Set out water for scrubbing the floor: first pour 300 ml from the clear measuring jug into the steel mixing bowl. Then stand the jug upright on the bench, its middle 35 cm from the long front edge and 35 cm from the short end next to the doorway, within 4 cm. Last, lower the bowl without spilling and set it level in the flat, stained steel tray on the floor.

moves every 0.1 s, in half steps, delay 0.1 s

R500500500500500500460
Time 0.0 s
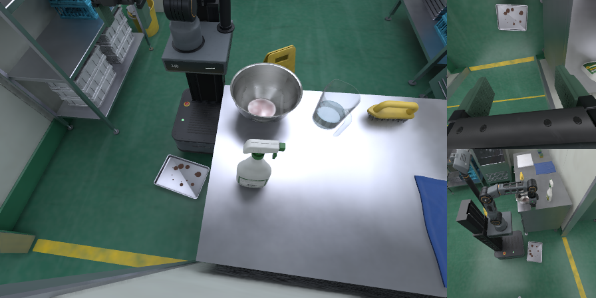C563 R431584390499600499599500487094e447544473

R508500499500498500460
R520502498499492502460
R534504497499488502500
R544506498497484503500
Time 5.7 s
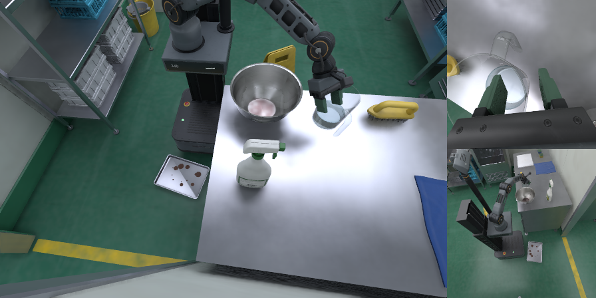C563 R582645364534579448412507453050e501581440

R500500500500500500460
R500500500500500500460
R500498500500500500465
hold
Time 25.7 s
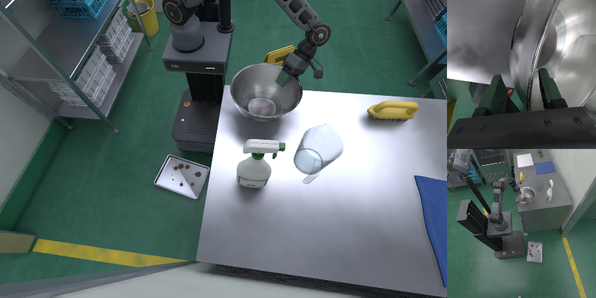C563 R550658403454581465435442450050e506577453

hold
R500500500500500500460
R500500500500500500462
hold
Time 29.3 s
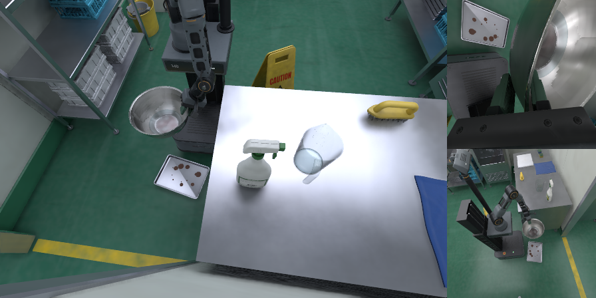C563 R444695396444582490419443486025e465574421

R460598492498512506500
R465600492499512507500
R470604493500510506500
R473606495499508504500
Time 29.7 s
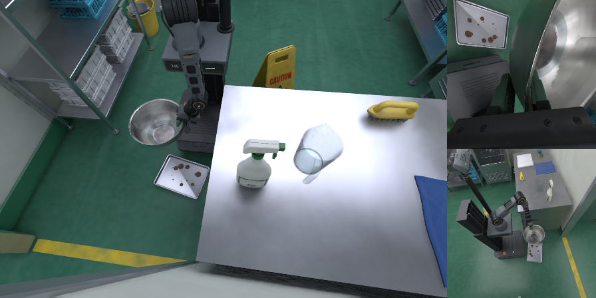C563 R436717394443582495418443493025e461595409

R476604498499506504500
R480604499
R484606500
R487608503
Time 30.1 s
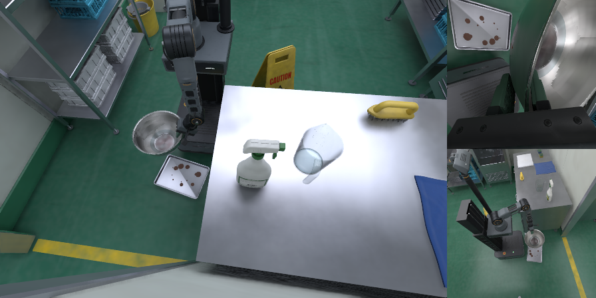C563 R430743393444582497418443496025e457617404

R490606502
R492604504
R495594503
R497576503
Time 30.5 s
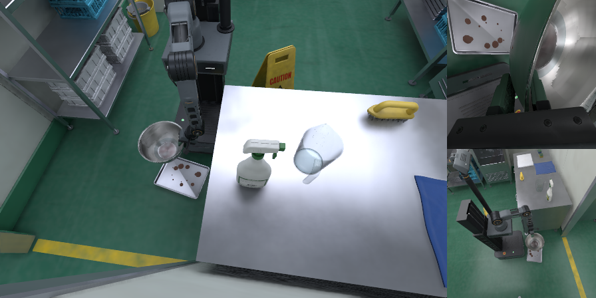C563 R428763393444582497418443496025e455640405

R500556503
R502540501
R502530501
R500514500
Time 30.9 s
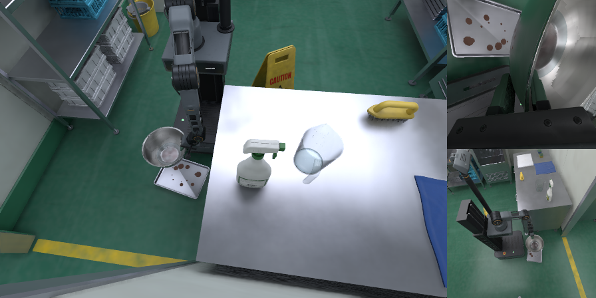C563 R428775393444582497418443496025e455651409

hold
hold
R500496503499500507500
hold
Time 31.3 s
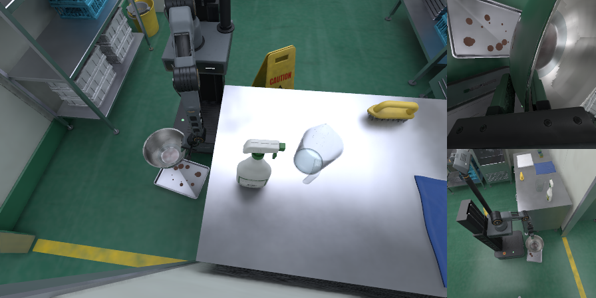C563 R428776393443582497418443496025e455652409

hold
R498496499500500506500
R498500499
R500506500e503508500
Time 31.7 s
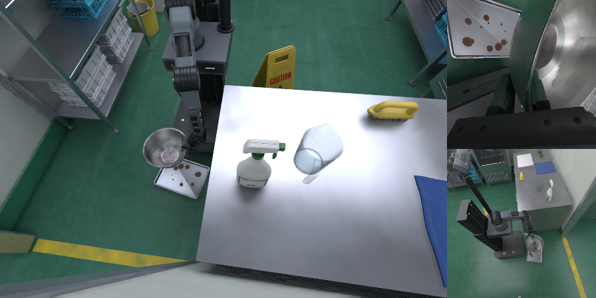C563 R428777393442582497418442496025e456653409

R502514501e501514498
R500520500e501522498
R500526500e502528501
R500532500e502536501
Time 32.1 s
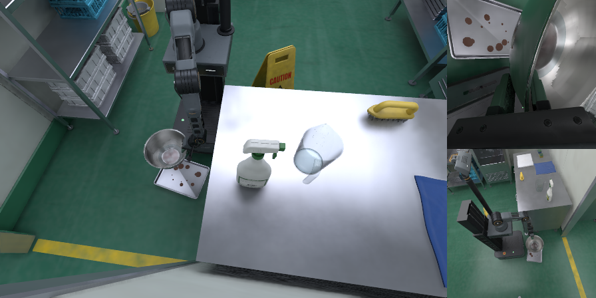C563 R428781393442582497418442496025e456658409

R500540500e502542501
R500546500e502548501
R500552500e502554504
R500550500e502552504
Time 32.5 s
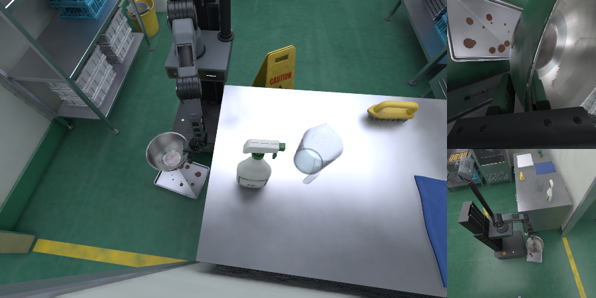C563 R428791393443582497418443496025e455669410

R500546500499500507500e502548501
R502540501e503542500
R502542501e501542498
R500542500e500542500
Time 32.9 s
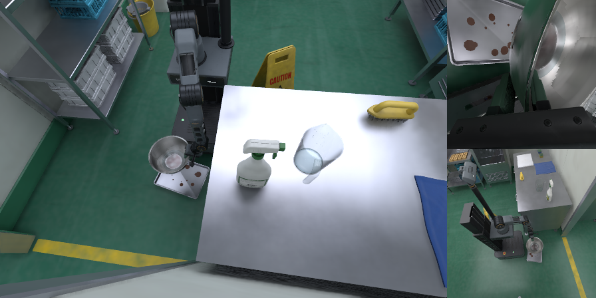C563 R428802393442581497419442496025e456679410

R499540502e498542499
R500540500e501540498
R500542500e500542500
R500542500e500542500
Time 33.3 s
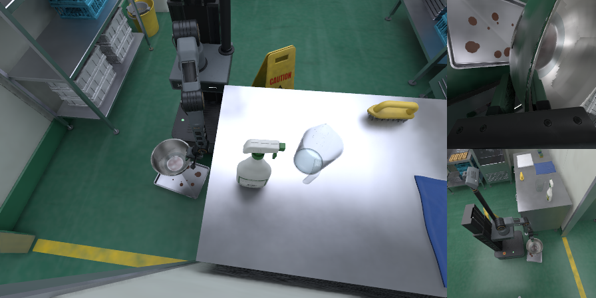C563 R428812393442581497419442496025e456689410

R500542500e500544500
R500542500e500544500
R500544500e500544500
R502544501e500544500
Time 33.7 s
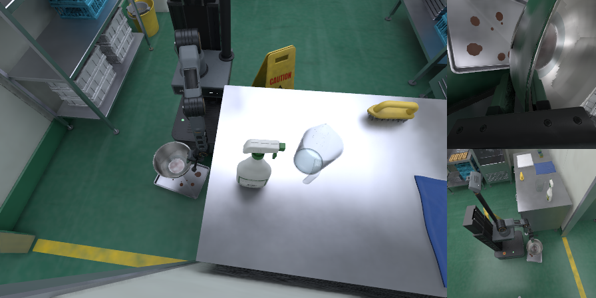C563 R428823393442581497419442496025e456699410

R502542501e500542500
R500542500e500544500
R500542500e500542500
R500540500e500542500
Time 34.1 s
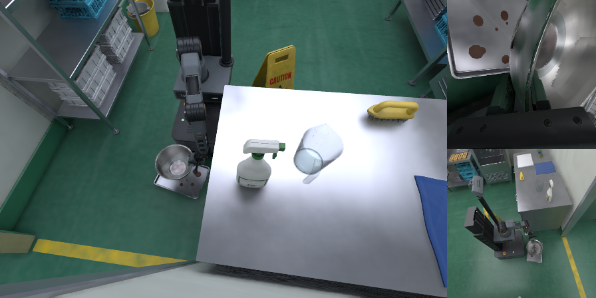C563 R428832393442581497419442496025e456709410

R500540500e501542498
R500540500e501540498
R500542500e500542500
R500542500e500544500
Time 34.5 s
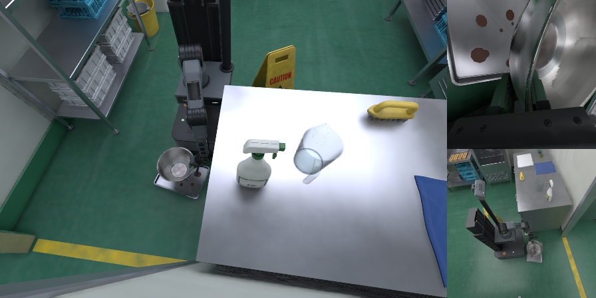C563 R428842393442581497419442496025e456719410

R500542500e500542500
R500542500e500544500
R500542500e500542500
R500542500e500544500
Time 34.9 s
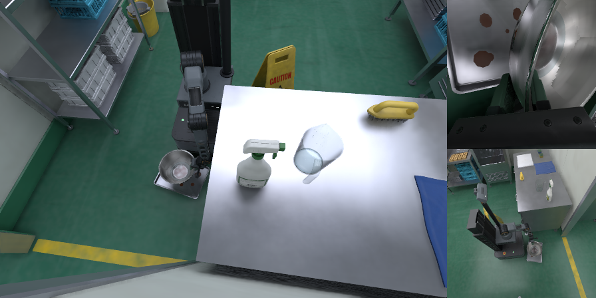C563 R428852393442581497419442496025e456729410

R502542501e501542498
R502538501e501540498
R500534500e501534496
R500526497e500528494
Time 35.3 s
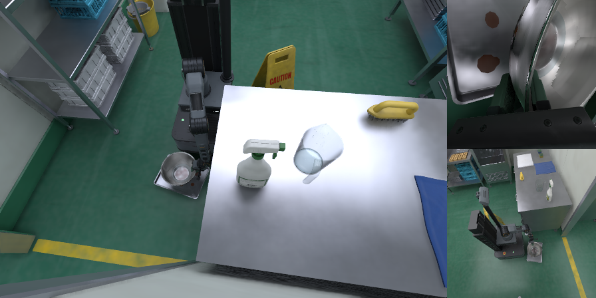C563 R428861393442581497419442496025e456738410

R501518498e501522498
R500512500e499516502
hold
R500500500
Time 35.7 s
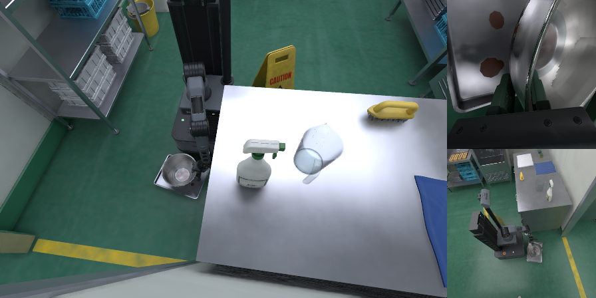C563 R428866393442581497419442496025e456742409

hold
hold
hold
R500498500
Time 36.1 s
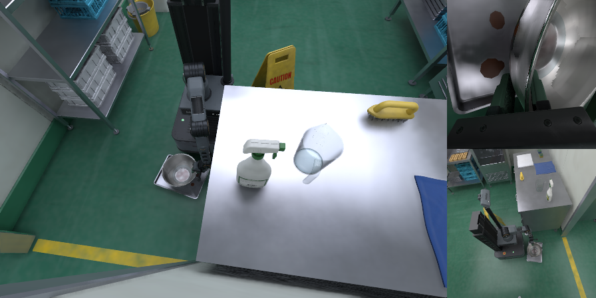C563 R428866393442581497419442496025e456742409

R500502497
R500504494
R500504494
R500504494
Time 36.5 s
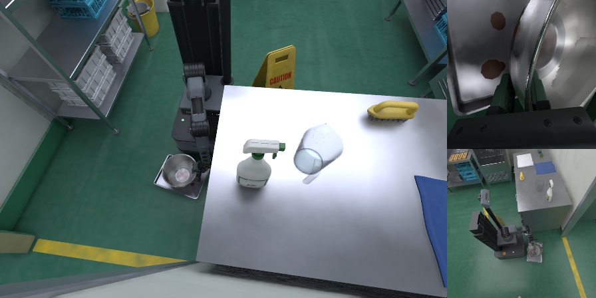C563 R428867392442581497419442496025e456744410

R500506494
R500506494
R501508498
R500508500
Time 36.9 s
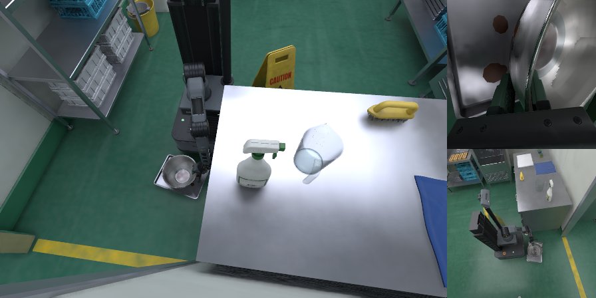C563 R428869391442581497419442496025e456746411

R500508500
R500496500
hold
hold
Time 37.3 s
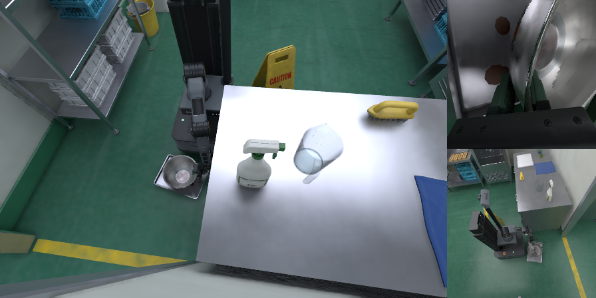C563 R429870391441581497419441496025e456747411

hold
hold
hold
R498500499500500500524
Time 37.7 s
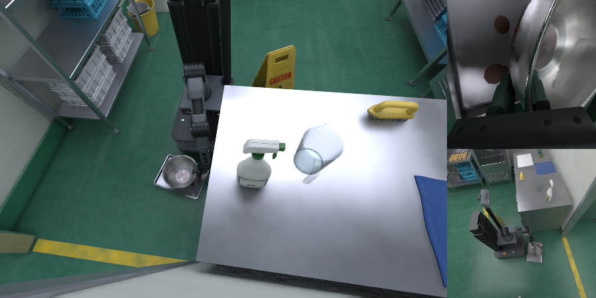C563 R428870391442581497419442496025e456747411

hold
hold
R499500502500500503500
hold
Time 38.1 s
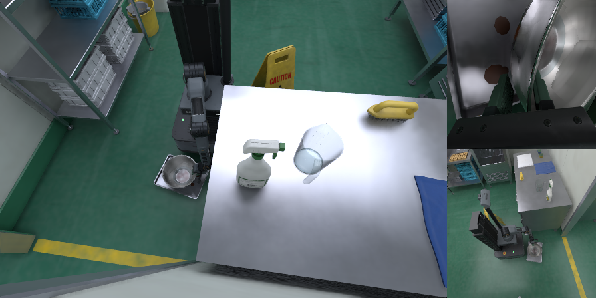C563 R428870391442582497419442496040e455746411

hold
R503498500500500500510
R506492500
R512484502
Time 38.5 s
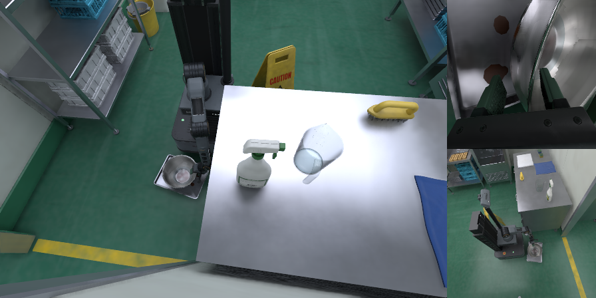C563 R428869391442581497419442496059e456746411

R519472503
R526458501500500500535
R530440502
R527426502
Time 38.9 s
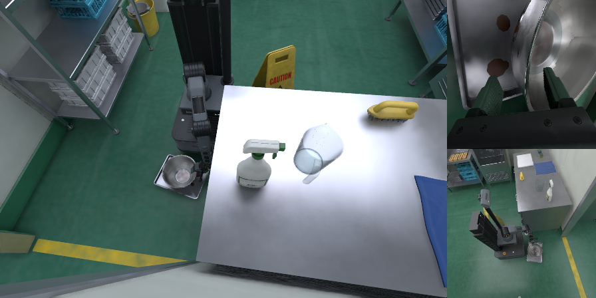C563 R433862391442581497419442496072e460736408

R516418500
R503420500
R497432500
R496446502
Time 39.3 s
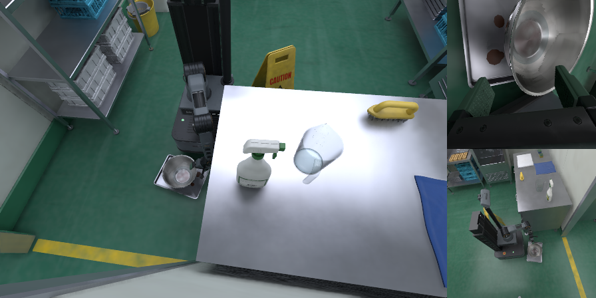C563 R436845392442582497418442496094e463719404

R497464500
R497480500
R497492500
hold
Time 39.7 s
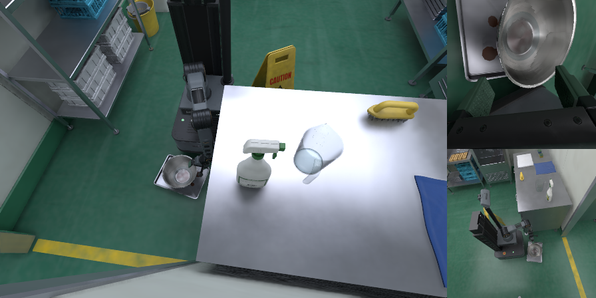C563 R435838392442582497419442496094e462714404

hold
hold
hold
hold
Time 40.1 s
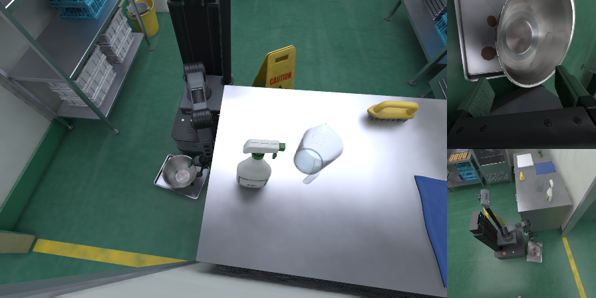C563 R435838392442581497419442496094e462714404

hold
hold
hold
hold
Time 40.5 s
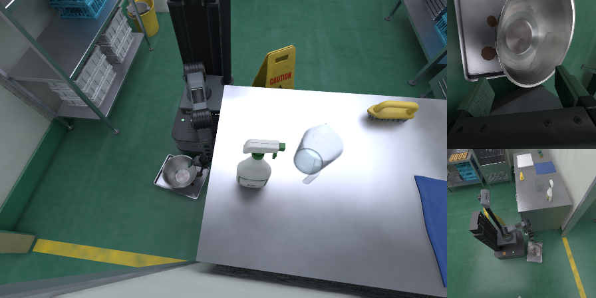C563 R435838392442581497419442496094e462714404

hold
hold
hold
hold
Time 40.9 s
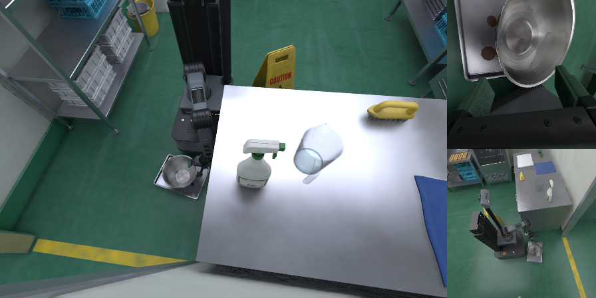C563 R435838392442581497419442496094e462714404

done
